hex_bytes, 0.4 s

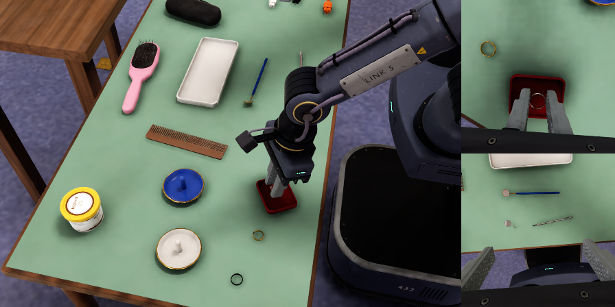R 100 507 819, 0 100 0, 22 0 97, 110. L 63 738 504, -18 98 -5, -29 0 96, 20. Camera 775, -2 79 62, 100 2 0

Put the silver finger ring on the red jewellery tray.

8057FE8038008008000007F07FF812800800800E96
